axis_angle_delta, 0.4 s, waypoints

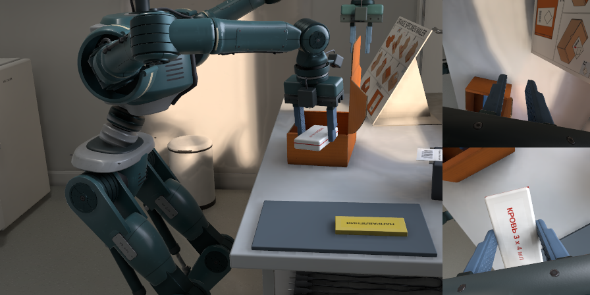R 517 -249 948, 4 16 -99, 98 -21 0, 56. L 563 249 1048, -2 -11 -99, 100 -1 -2, 28. Base. Camera 693 -1413 1296, -30 90 -30, 95 30 -5

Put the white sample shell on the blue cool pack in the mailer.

right position: -2.4 11.0 0.1; rotation: 0.01 0.03 1.00 12.2; gripper: 5.3
left position: 0.0 0.0 0.0
base: 0.0 0.0 0.0
